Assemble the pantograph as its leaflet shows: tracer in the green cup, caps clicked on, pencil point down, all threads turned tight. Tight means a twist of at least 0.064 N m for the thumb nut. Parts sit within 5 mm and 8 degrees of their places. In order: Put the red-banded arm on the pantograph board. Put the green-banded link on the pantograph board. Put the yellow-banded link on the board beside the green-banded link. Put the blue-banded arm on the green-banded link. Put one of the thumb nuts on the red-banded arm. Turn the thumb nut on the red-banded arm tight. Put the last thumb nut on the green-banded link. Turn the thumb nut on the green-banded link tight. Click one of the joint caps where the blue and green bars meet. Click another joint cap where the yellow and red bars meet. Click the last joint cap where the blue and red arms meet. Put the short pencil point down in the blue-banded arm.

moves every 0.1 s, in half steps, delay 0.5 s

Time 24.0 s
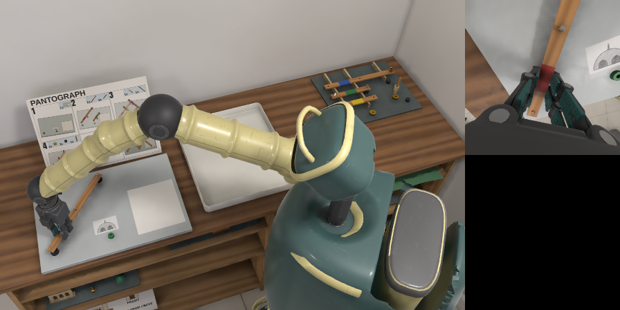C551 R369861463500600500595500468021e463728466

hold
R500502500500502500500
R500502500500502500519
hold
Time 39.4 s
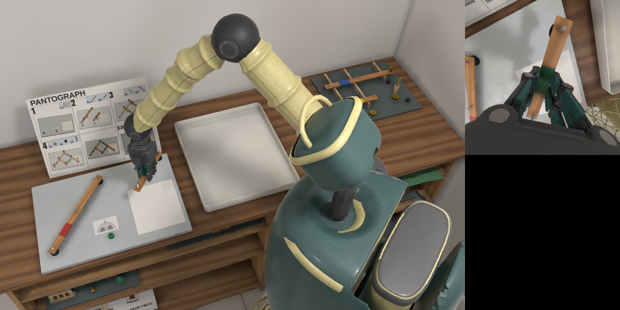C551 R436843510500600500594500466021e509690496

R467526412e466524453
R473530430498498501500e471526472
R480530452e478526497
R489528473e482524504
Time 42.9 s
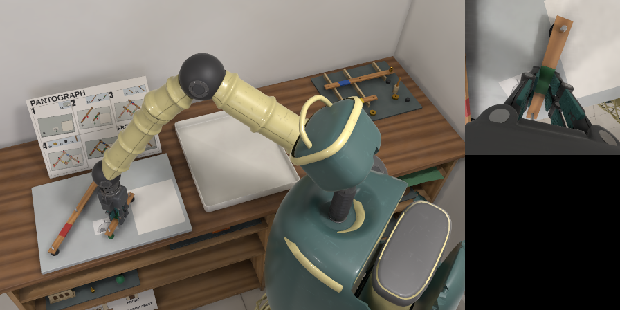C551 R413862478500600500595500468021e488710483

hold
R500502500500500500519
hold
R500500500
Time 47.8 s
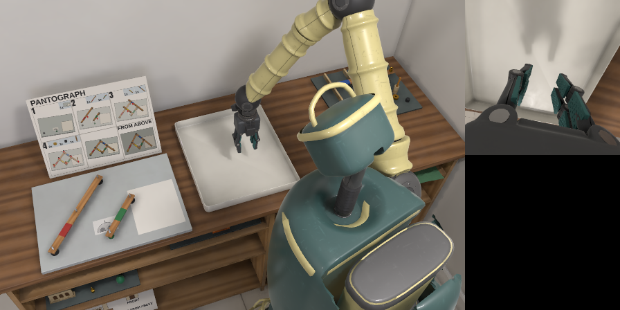C551 R524846546500600501596500526048e583686532

hold
hold
R508500504500496500500
R516500511500492500500
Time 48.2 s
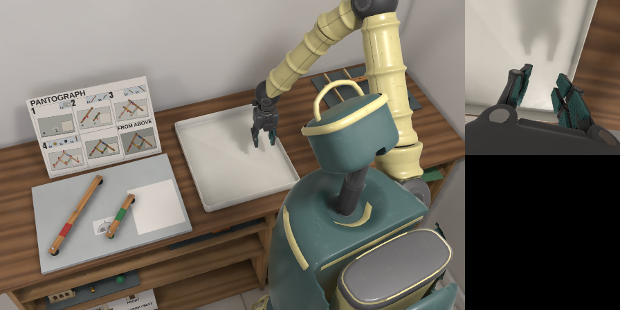C551 R537846550500600501598500518048e598686530

R530502519500486500500
R545502528500480500500
R559502540500472500500e578516528
R570502547500466500500e596522532
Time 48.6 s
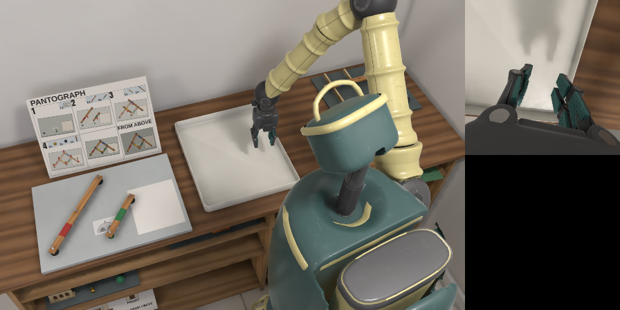C551 R537846551500600501598500519048e598686530

R574504549500464500500e598526528
R575504548500464500500e597526523
R575504548502466499500e598528518
R574502549502466499500
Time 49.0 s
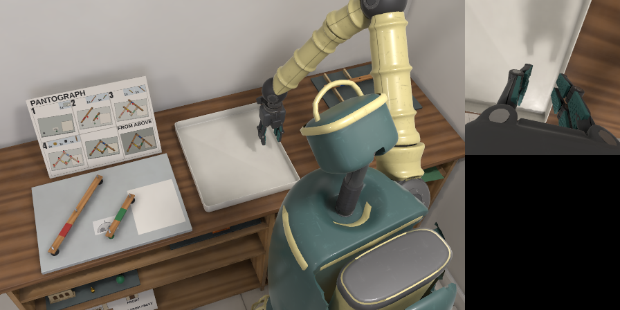C551 R547846557500600501594500534048e610688535

R575504551502464499500
R575502551502464499500
R574502549500464497500e592538504
R574502549499464498500
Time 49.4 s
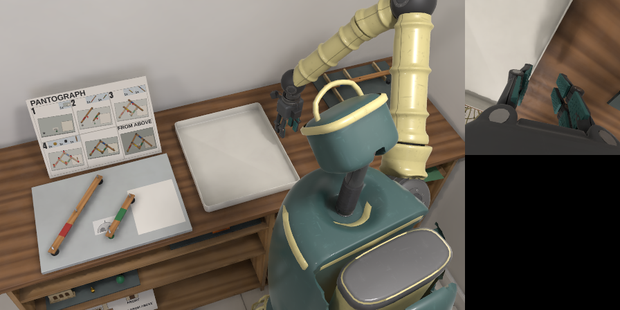C551 R563847568499600500581500558048e633694540

R574504549500466500500
R574504549502466499500
R572502548502464499500e574540491
R574502549502464499500e575544489
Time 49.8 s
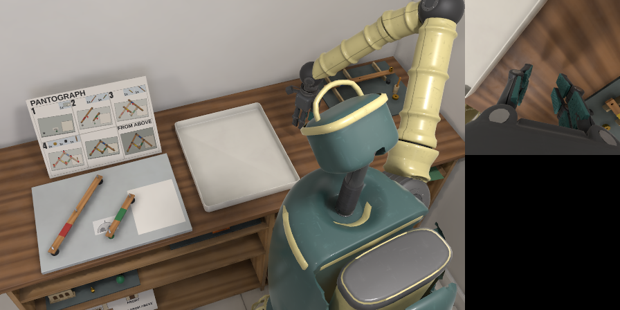C551 R580848579500600500562500579048e654702542

R575504551502464499500e568544490
R574504549502464499500e560540489
R572502548502464499500e556538487
R572502548502464499500e551538488
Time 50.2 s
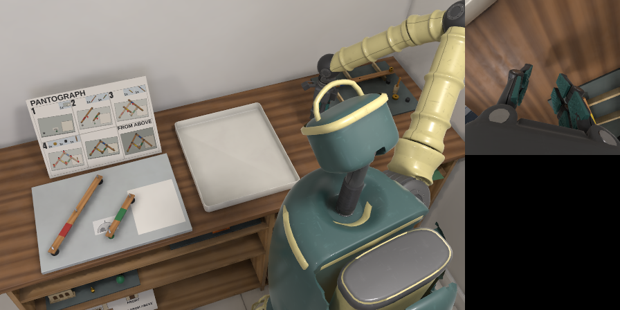C551 R597848590499600500538500592048e673711540

R574504549500466497500e547540489
R574504549500466497500
R566502545500468500500
R559502540500470500500
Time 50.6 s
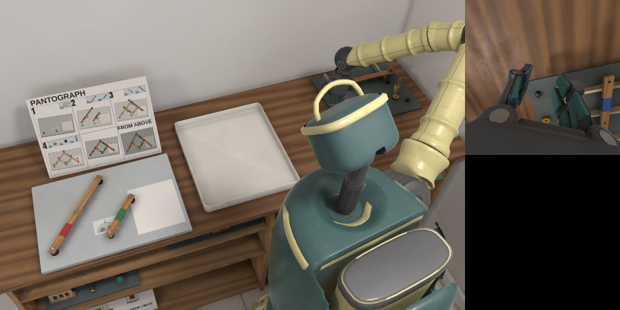C551 R613849601499600500511500599048e688721537

R549504533502474499500e522526496
R538506526502480499500e518522496
R528508519502488499500e510516500
R519510511502492499500
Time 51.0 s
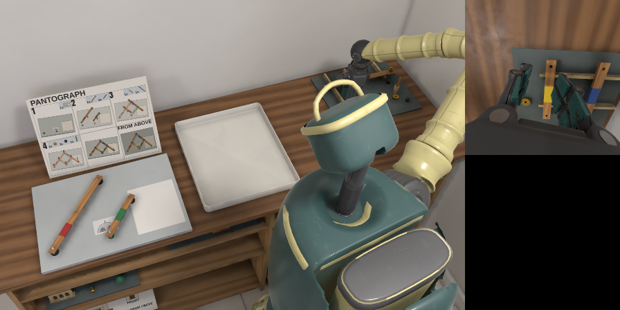C551 R629850612499600499485500599048e697730535

R509510505502494499500
R504508502
hold
hold
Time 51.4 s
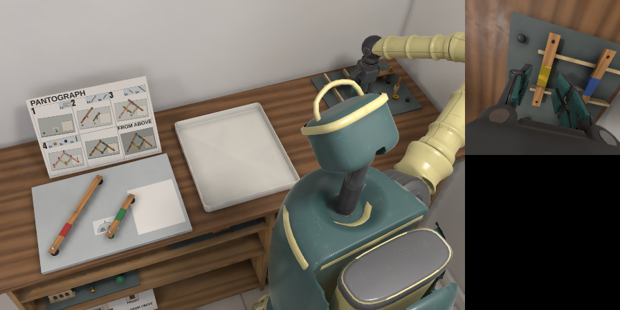C551 R639852618499600500470500595048e702735534

hold
hold
hold
R497498500
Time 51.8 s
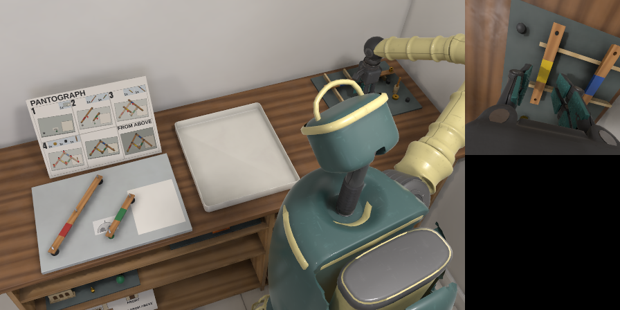C551 R640854619500600500467500595048e702736534

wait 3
R497512500
R496528498
R496536498
R497534500
R497524500500498500500
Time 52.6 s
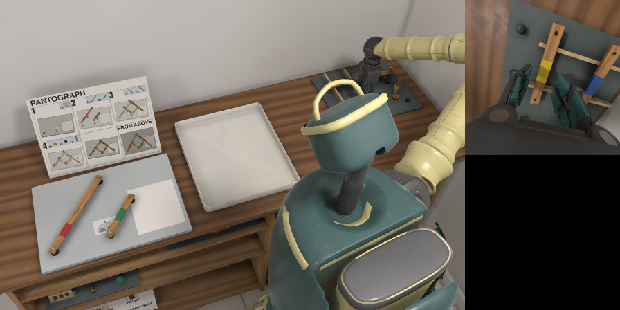C551 R640854619500600500467500595048e702736534

R499514498e499512506
R499506498500500500500
hold
hold
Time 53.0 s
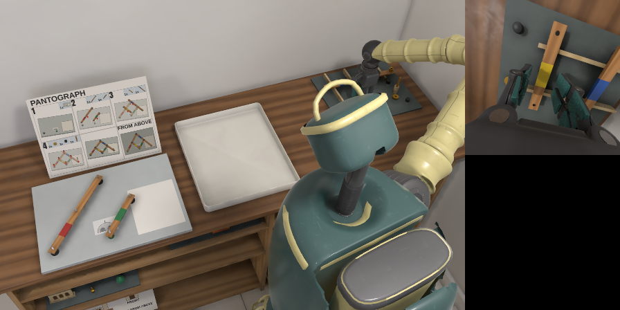C551 R640859619500600500467500595048e700737537

R500498500500500500462
hold
hold
hold
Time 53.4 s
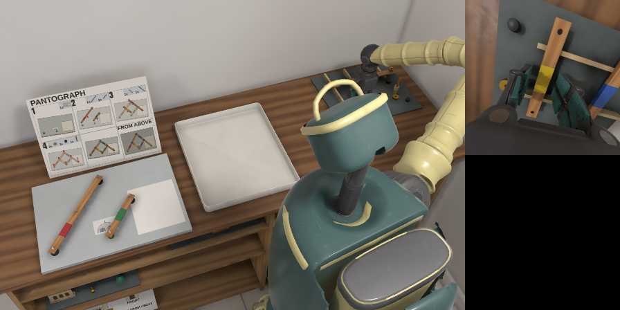C551 R639863619500600500467500594048e699739538

R499498498
hold
hold
hold
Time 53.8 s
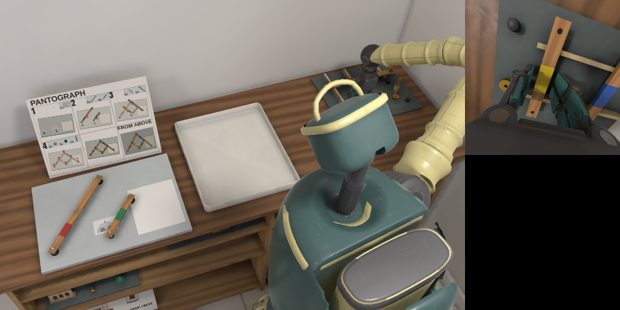C551 R639863619500600500467500594021e699739538

R499486498
R498470497
R489452493500504500500
R476442488500510500500e500474487
R453450478499518498500e486468495
R431468467499528498500
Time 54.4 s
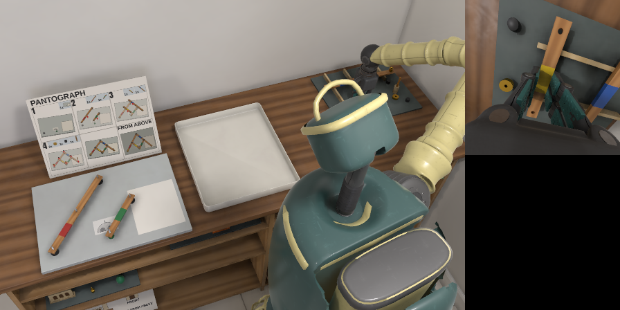C551 R639862619500600500467500594021e699738538

R415480460500534500500
R412488455500536500500e448458518
R412492455500536500500e445462517
R410494456498536501500e438460518
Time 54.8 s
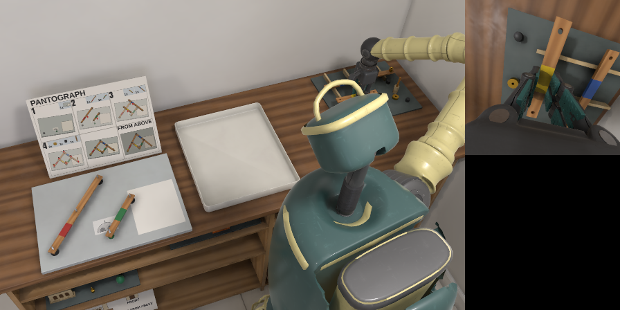C551 R636853617500600500472500596021e700735535

R410492456498536501500e434460519
R409492454500536500500e429460517
R409492454501536502500
R410492456500536503500
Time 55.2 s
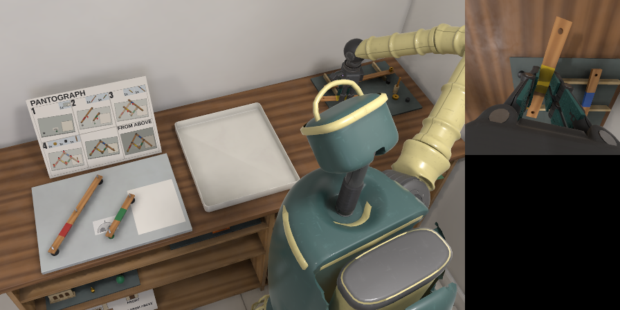C551 R615849607501600500501500600021e687723539

R418492460498534501500
R426494464498530501500e433472509
R438494469500524503500e448480505
R453496476501518502500e457484503
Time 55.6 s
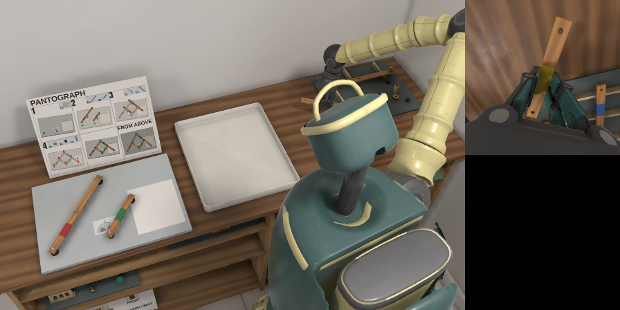C551 R598848599501600500525500597021e675716542

R466496483500514500500
R476498488500510500500
R484498492500506500500
R491498495498504501500
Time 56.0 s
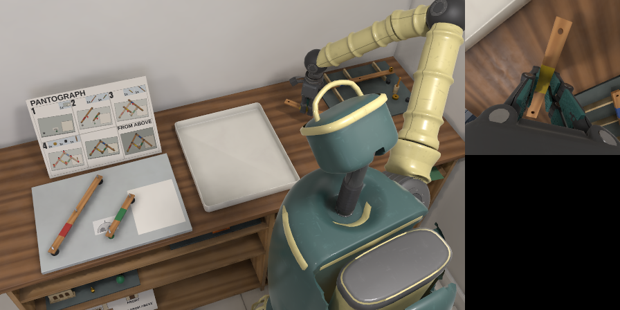C551 R579846589500600500550500587021e654706544

R495498496
hold
hold
R497500500
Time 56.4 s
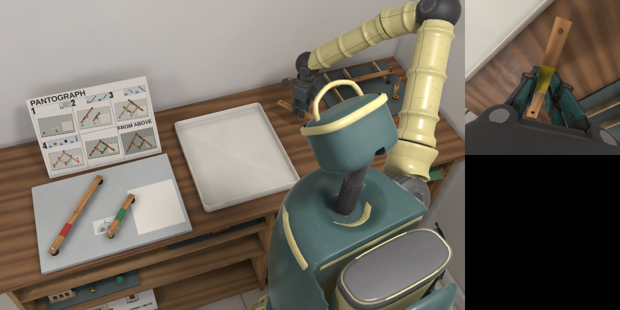C551 R573846587501600500557500582021e648704545

B500500505
B500500515
B500500526
R497498500 B500500536
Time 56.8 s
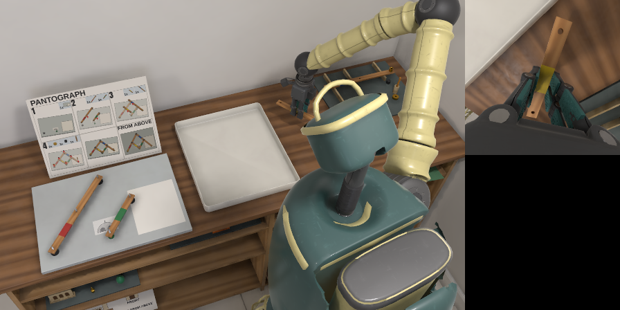C551 R573846586500600499558501582021e648704545

R496498498 B500500546
R496500498502500499500 B500500555
B500500562
R497498500 B500500569
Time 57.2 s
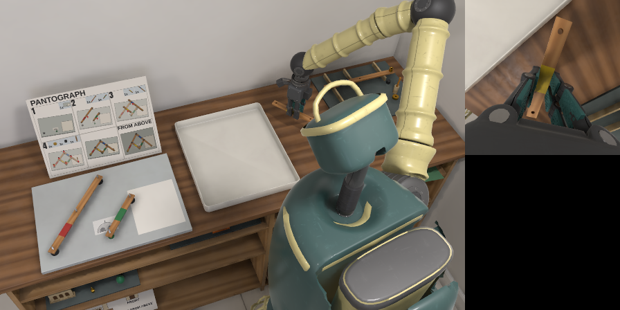C551 R565846586500600499554501584021e642704548

B500500573
B500500576
R499500498 B500500578
B500500578
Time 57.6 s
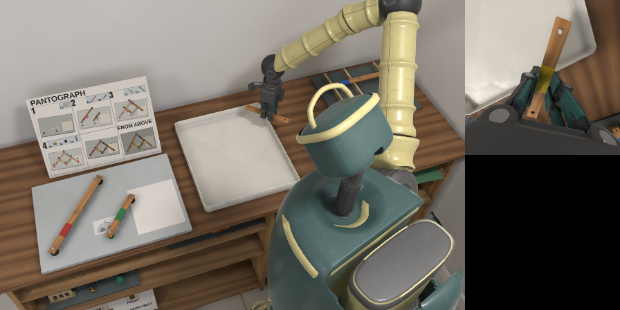C551 R534846581500600500540500592021e616704556

B500500576
B500500573
B500500568
B500500561
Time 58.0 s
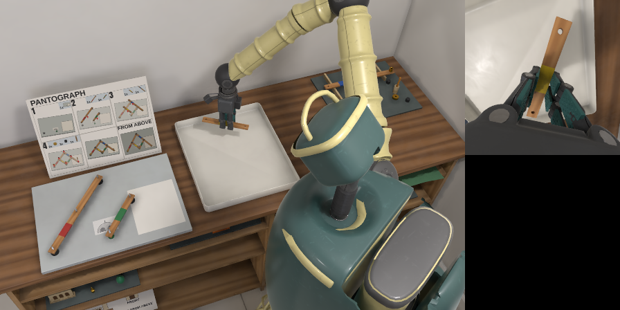C551 R499846568500600500520500598021e589703560

R502498499 B500500554
B500500545
R503498500 B500500536
B500500526
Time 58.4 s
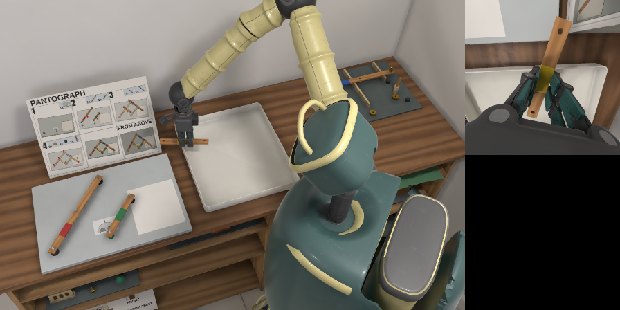C551 R459846543500600500495500600021e544703556

R501500502498500501500 B500500515
R502500503
hold
hold
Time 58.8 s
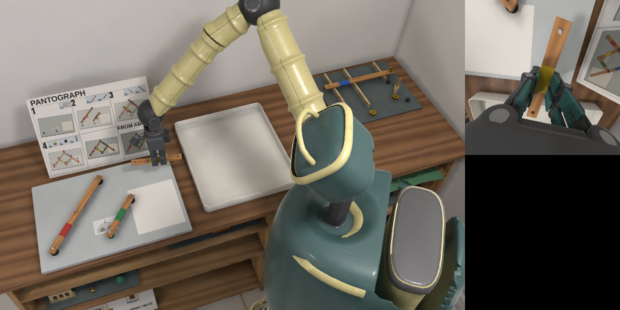C551 R442846526500600500482500598021e526703551

hold
R494500492500504500500
R486500483500508500500
R473502468500516500500
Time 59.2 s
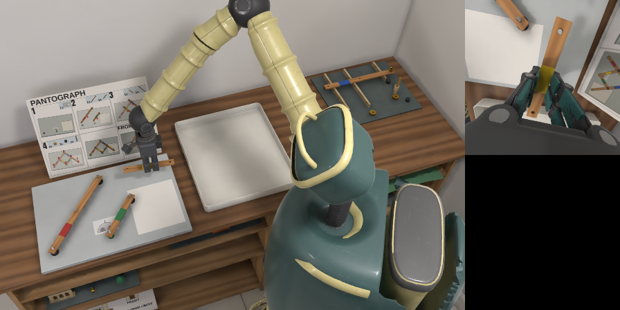C551 R438846521500600500478500598021e519704549

R459504454500522500500
R445506442500528500500e435498446
R437506432500534500500e429500438
R435506429501538502500e428500430
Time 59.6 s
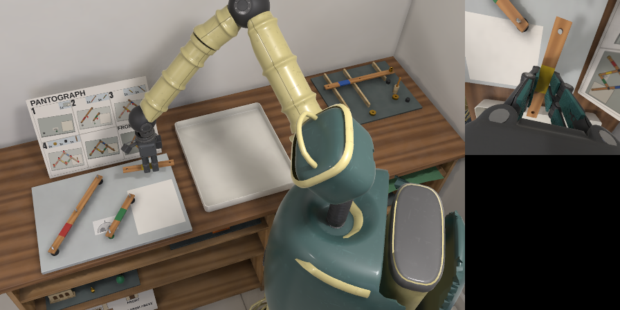C551 R436846519500600500481500598021e517703547

R435508426501538502500
R434506425498536501500
R434506425498536501500
R439506431498534501500e444512432
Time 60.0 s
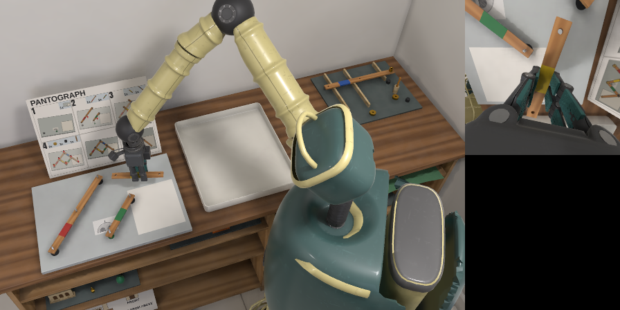C551 R425847507500600500503500600021e503703535

R445508439501530502500e453514440
R454508450501526502500
R464510460498522501500
R475512471498514501500
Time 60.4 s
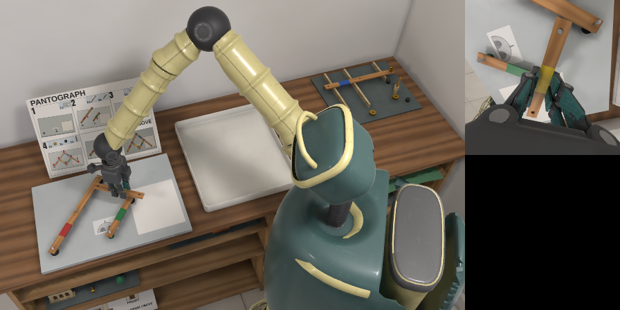C551 R411849491500600500531500595021e488704518

R484514482498508501500
R491512489500506500500
R495508494
hold
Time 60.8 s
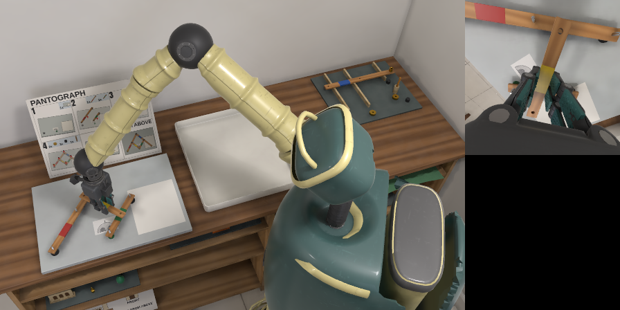C551 R401851480500600500548499588021e481706509

hold
R500500500
R500500500
hold
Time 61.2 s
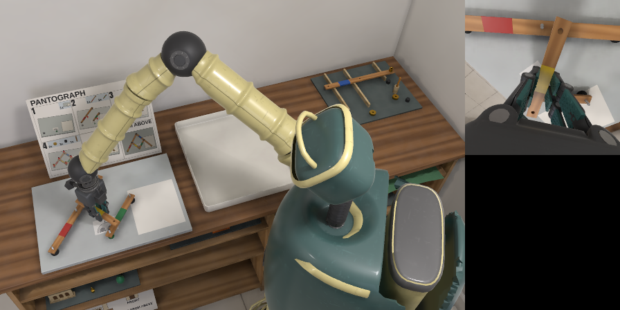C551 R397854477500600500554500584021e476709504

hold
R501500502
hold
hold
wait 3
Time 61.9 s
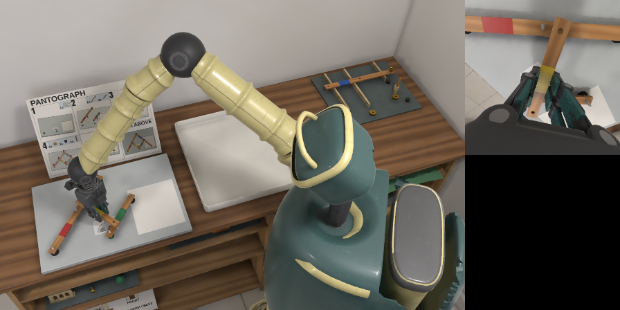C551 R397854477500600500554500584021e476709504

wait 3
R494500489
R488498481
R484500477
R486500478
R489502486
R495504494
hold
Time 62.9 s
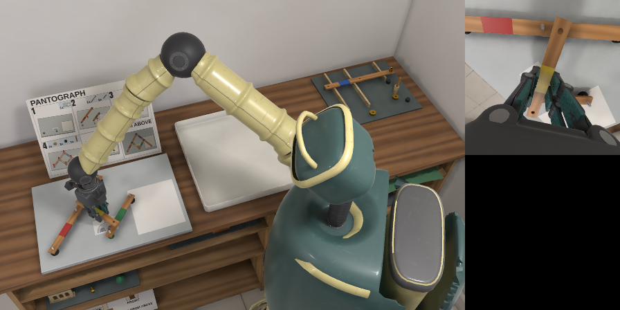C551 R397854476500600500554500584021e475710502

hold
hold
R499504498
R499508498
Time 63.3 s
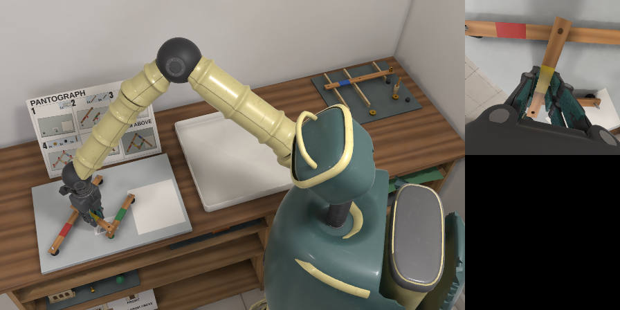C551 R394854472500600500554500584021e473711500

R500512500
R500512500
R500516500
R500520500
R500516500e495510504
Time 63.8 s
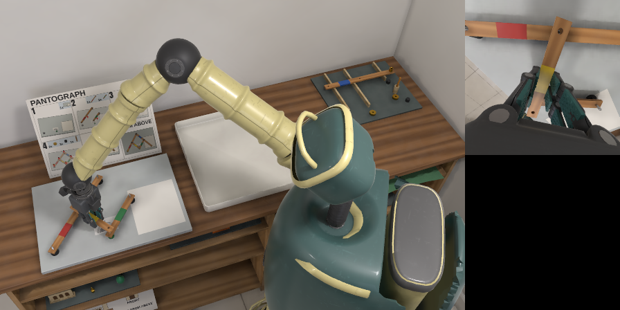C551 R394855472500600500554500584021e473711500

R500508500e496508505
R500502500
hold
hold
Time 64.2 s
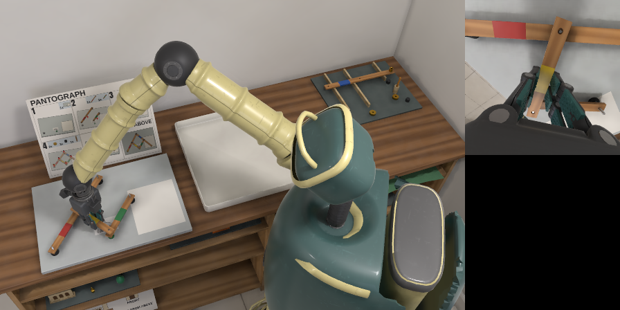C551 R394858472500600500554500584021e471713499

R502500499500500500519
hold
hold
hold
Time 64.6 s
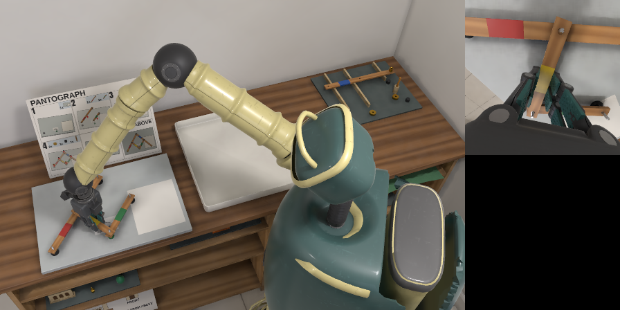C551 R394861472500600500554500584021e471715499

R500492500500500500508
R500480500
R502466503500498500500
R507456509500494500500
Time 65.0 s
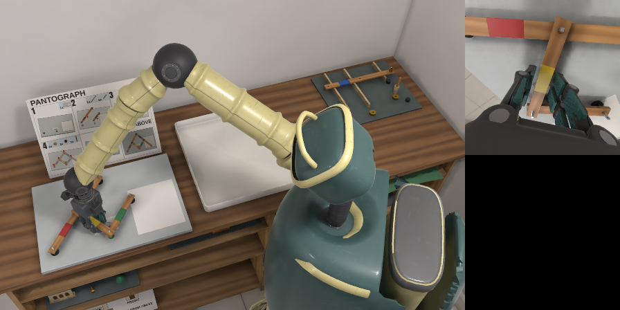C551 R394861472500600500554500584040e471715499

R516456523500486500500
R526464543500476500500e538478552
R533476555500470500500e540488565
R538486562500466500500e543492568
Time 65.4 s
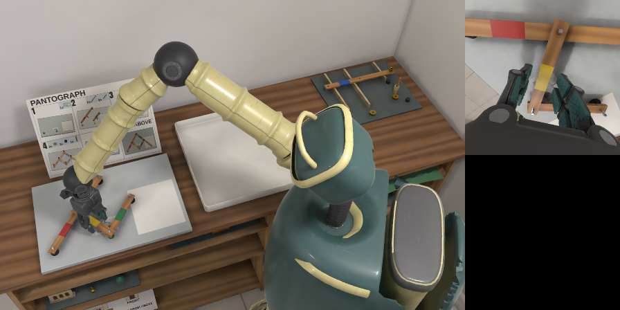C551 R394857472500600500554500584048e472712500

R538490559500466500500e540496565
R533490555500468500500e538496559
R531490549502472499500e535498551
R526492540502478499500e530502542
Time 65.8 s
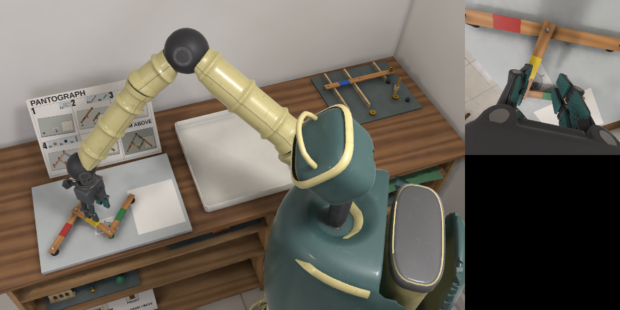C551 R398849479500600500542500591048e478708506

R519496531502482499500e523502530
R513496523500488500500e517500522
R509496515500492500500
R506498508500494500500
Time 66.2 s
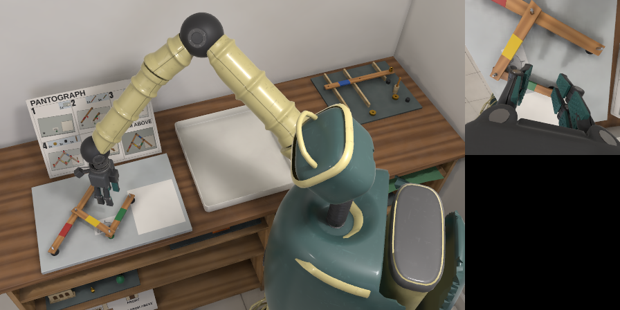C551 R407847493499600500515500599048e489706523

hold
hold
R500498500
hold
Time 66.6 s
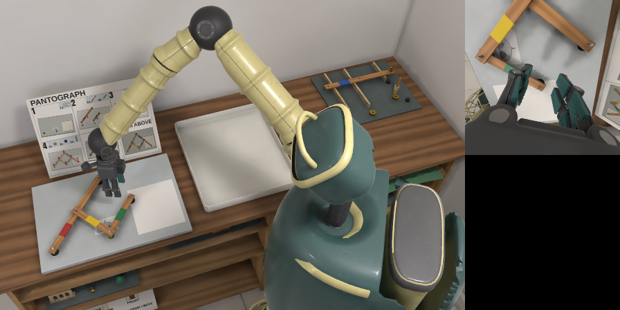C551 R410846498499600500505500600048e493706529

hold
R501500502 B500500498
B500500491
B500500481
B500500470
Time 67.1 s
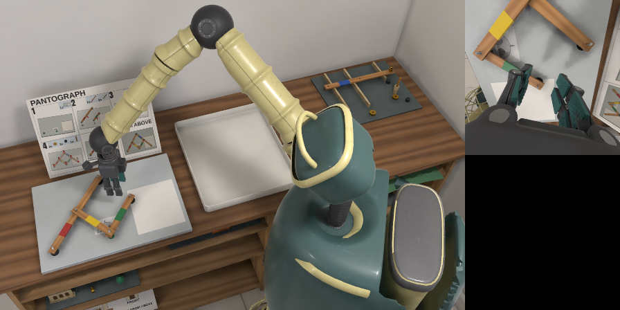C551 R410846499499600500504500600048e494706529

R501500502 B500500460
R502500503 B500500451
B500500443
R503498500 B500500436
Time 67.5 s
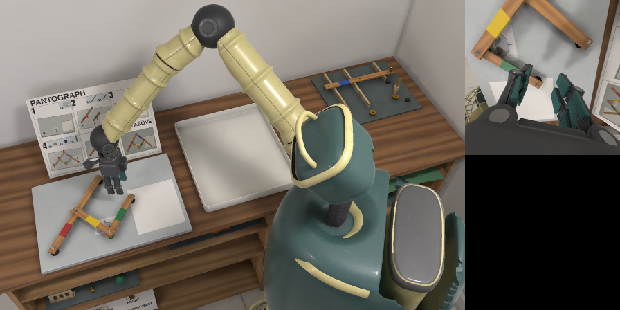C551 R412846502499600500506500600048e498706532

B500500430
B500500425
B500500423
B500500422
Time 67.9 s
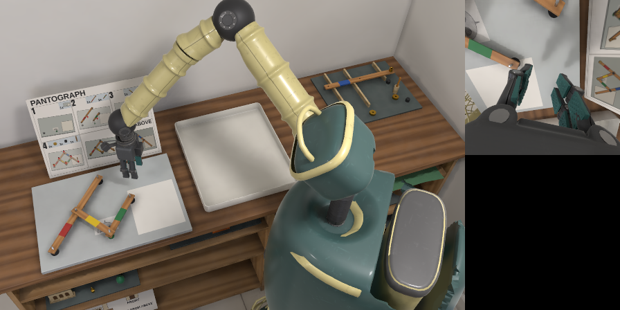C551 R427846524499600500519500598048e518706542

R502500499 B500500422
B500500423
B500500426
R499498498 B500500431
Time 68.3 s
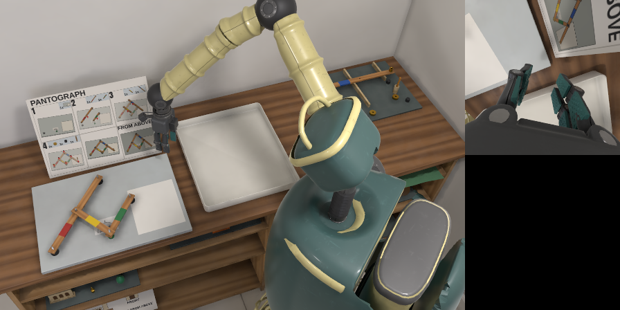C551 R458846554499600500540500592048e551706552

B500500437
B500500443
R497500500 B500500452
R497500500 B500500461
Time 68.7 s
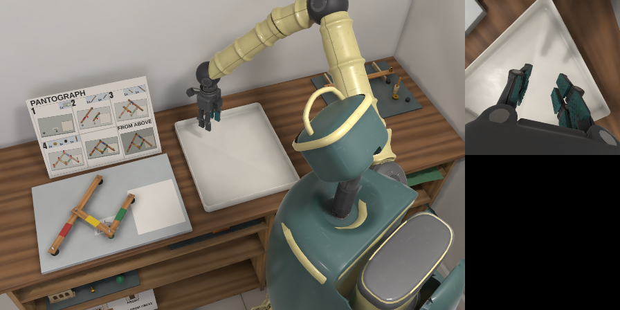C551 R492846576499600500558500582048e579706555

B500500470
R496498498 B500500480
B500500491
R496500498
